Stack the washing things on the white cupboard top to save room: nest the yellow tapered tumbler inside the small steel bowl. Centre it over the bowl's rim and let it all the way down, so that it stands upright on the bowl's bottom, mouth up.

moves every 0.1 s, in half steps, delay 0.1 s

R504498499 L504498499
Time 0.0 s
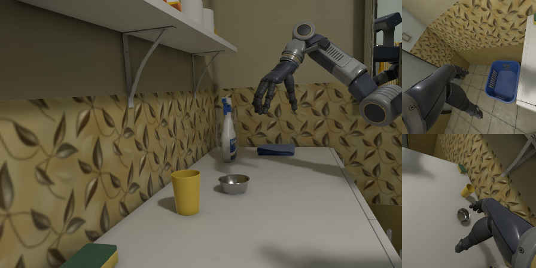C508 R558515464500600500411500455096t515488623i521606624m504606625r487607622l472604602e625516447 L559513287500600500589500545096t515512623i521394624m504394625r487393622l472396602e631517320

R497500496498504500500
R487504492492512503500
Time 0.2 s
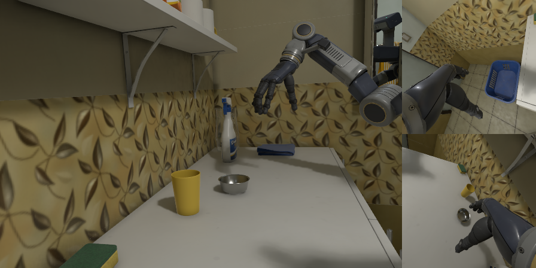C508 R558515464500600500411500455096t515488623i521606624m504606625r487607622l472604602e625515447 L559513287500600500589500545096t515512623i521394624m504394625r487393622l472396602e631517320

R476510487486518504500
R467514484484524504500
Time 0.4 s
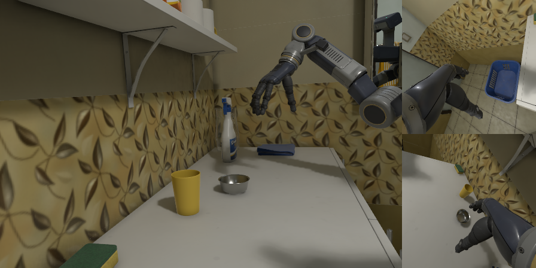C508 R556516463499600496408497460096t515488623i521606624m504606625r487607622l472604602e624517446 L559512287500600500589500545096t515512623i521394624m504394625r487393622l472396602e631516320

R463516483482530505500
R461514483480530505500
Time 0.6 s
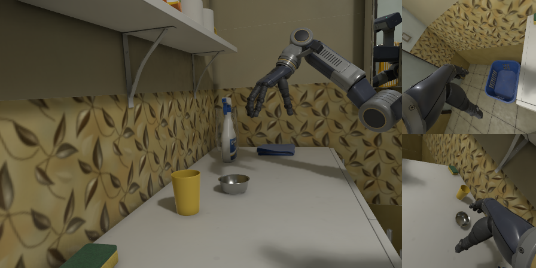C508 R552518461497599489405494470096t515488623i521606624m504606625r487607622l472604602e623519445 L559512287500600500589500545096t515512623i521394624m504394625r487393622l472396602e631516320

R461516481480530505500
R463516481480530505500
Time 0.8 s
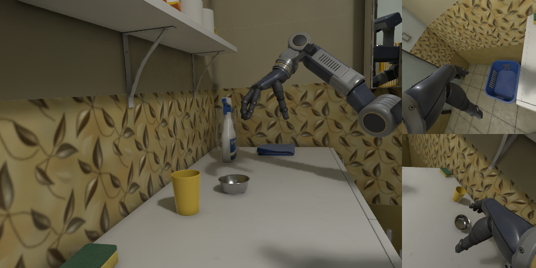C508 R547520459494598482402491482096t515488623i521606624m504606625r487607622l472604602e621522443 L559512287500600500589500545096t515512623i521394624m504394625r487393622l472396602e631516320

R463516481480530505500
R461516481480532505500
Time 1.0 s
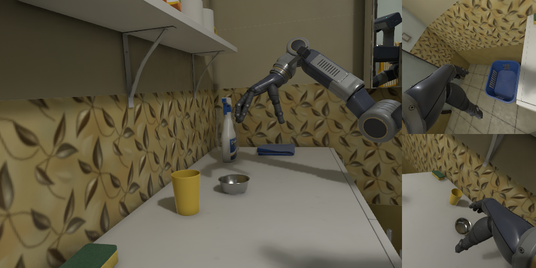C508 R541522456489596474401488498096t515488623i521606624m504606625r487607622l472604602e619527439 L559512287500600500589500545096t515512623i521394624m504394625r487393622l472396602e631516320

R461516481480532505500
R463516481480530505500e497526478
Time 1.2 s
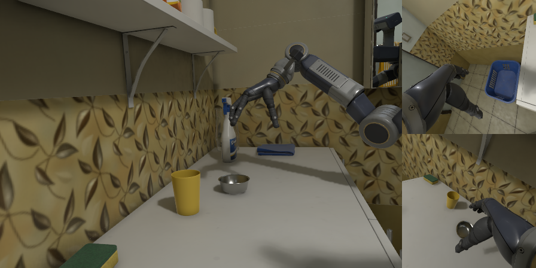C508 R537524454485594470401487508096t515488623i521606624m504606625r487607622l472604602e619528438 L559512287500600500589500545096t515512623i521394624m504394625r487393622l472396602e631516320

R463518481481530507500
R463518481483530507500
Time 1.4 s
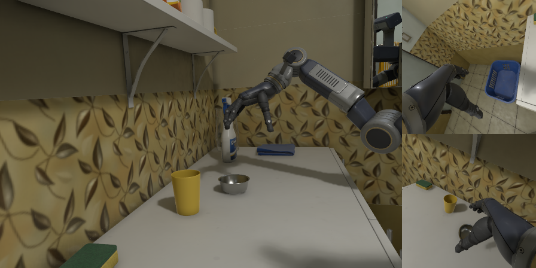C508 R531526452478590463404486524096t515488623i521606624m504606625r487607622l472604602e618533434 L559513287500600500589500545096t515512623i521394624m504394625r487393622l472396602e631517320

R463516481482530505500
R463516481480530505500
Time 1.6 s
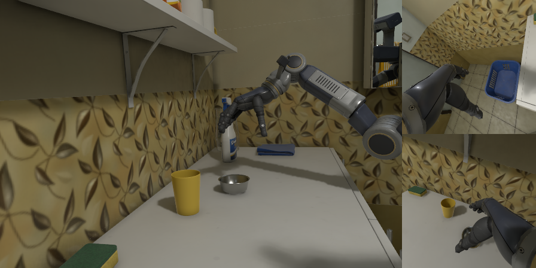C508 R527528449472587460407487536096t515488623i521606624m504606625r487607622l472604602e617535431 L559512287500600500589500545096t515512623i521394624m504394625r487393622l472396602e631516320

R461518479480530505500
R461516479480530505500
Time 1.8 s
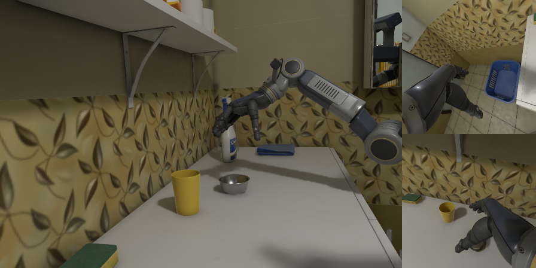C508 R522530447466584457413489547096t515488623i521606624m504606625r487607622l472604602e616538427 L559512287500600500589500545096t515512623i521394624m504394625r487393622l472396602e631516320

R463516479480532505500
R465518479480532505500
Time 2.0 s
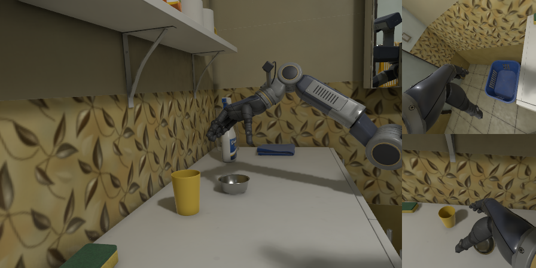C508 R518531445461581455417491555096t515488623i521606624m504606625r487607622l472604602e616539426 L559512287500600500589500545096t515512623i521394624m504394625r487393622l472396602e631516320

R465516481482528505500
R469514482484526504500
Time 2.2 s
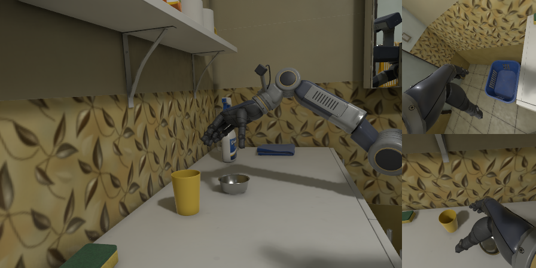C508 R512534443453576454426495567096t515488623i521606624m504606625r487607622l472604602e614542421 L559512287500600500589500545096t515512623i521394624m504394625r487393622l472396602e631516320

R475512483486522504500
R480508487490516503500
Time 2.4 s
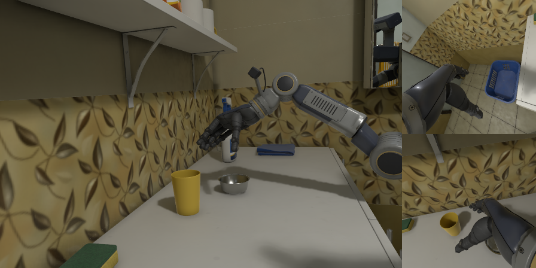C508 R509536441448573454433498574096t515488623i521606624m504606625r487607622l472604602e613543418 L559513287500600500589500545096t515512623i521394624m504394625r487393622l472396602e631517320

R489504493494510503500
hold
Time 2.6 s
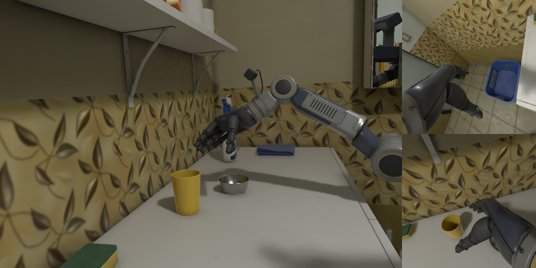C508 R507536440446571455435499576096t515488623i521606624m504606625r487607622l472604602e613544417 L559512287500600500589500545096t515512623i521394624m504394625r487393622l472396602e631517320

hold
R504496499500500500500
hold
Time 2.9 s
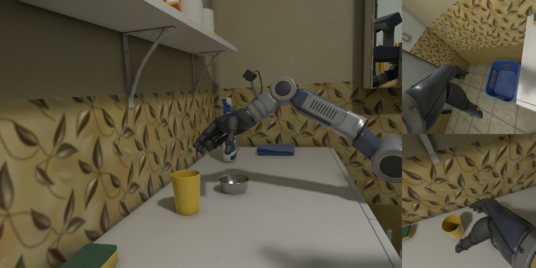C508 R507536440446571455436500577096t515488623i521606624m504606625r487607622l472604602e613544417 L559512287500600500589500545096t515512623i521394624m504394625r487393622l472396602e631517320

R499500496t500505501i500496501m500495500r500495500l500497502e503498506
R488514490
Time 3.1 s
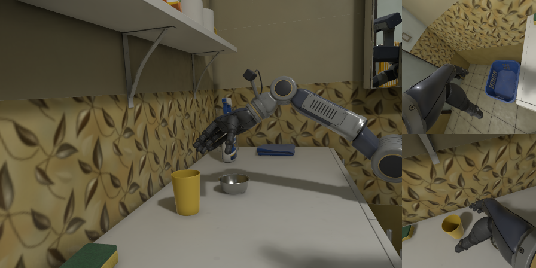C508 R507536440446571455436500577096t515488623i521606624m504606625r487607622l472604602e613544417 L559512287500600500589500545096t515512623i521394624m504394625r487393622l472396602e631517320

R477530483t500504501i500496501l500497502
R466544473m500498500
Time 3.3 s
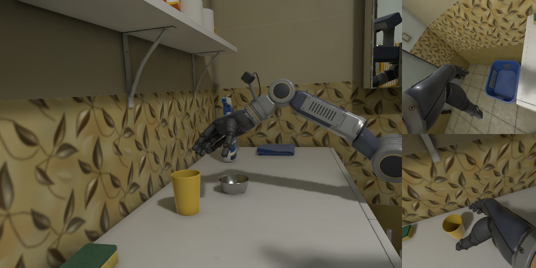C508 R505539438446571455436500577095t515492624i521602625m504602625r488602622l472602604e613544417 L559512287500600500589500545096t515512623i521394624m504394625r487393622l472396602e631517320

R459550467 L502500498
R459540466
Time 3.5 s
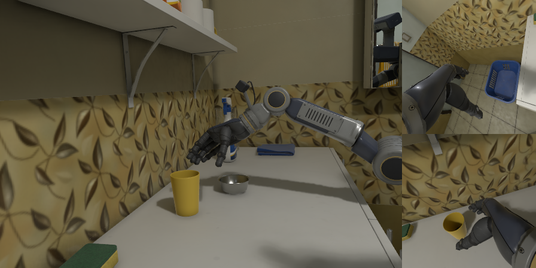C508 R500544435446571455436500577094t515493624i521601625m504601625r488602622l472601604e612545415 L559512287500600500589500545096t515512623i521394624m504394625r487393622l472396602e631517320

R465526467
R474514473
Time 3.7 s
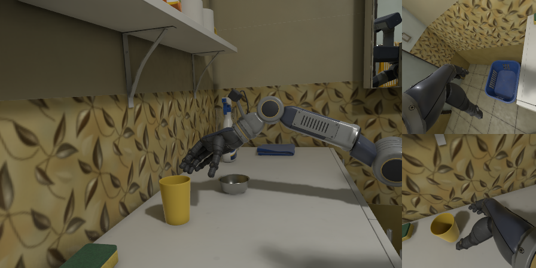C508 R495549431446571455436500577093t515493624i521601625m504601625r488602622l472601604e609545413 L559513286500600500589500545096t515512623i521394624m504394625r487393622l472396602e631517320

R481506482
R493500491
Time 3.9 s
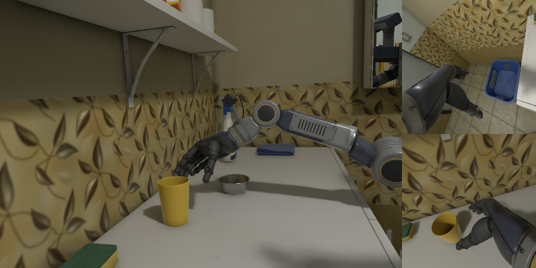C508 R493550429446571455436500577093t515493624i521601625m504601625r488602622l472601604e609545412 L559513286500600500589500545096t515512623i521394624m504394625r487393622l472396602e631517320

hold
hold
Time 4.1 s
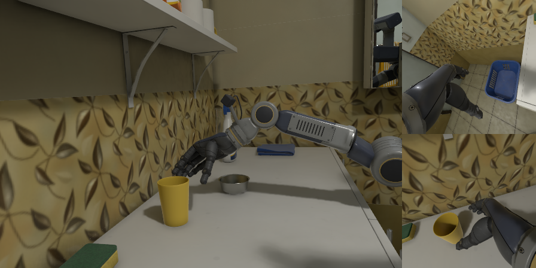C508 R492550428446571455436500577093t515493624i521601625m504601625r488602622l472601604e608544412 L559513287500600500589500545096t515512623i521394624m504394625r487393622l472396602e631517320

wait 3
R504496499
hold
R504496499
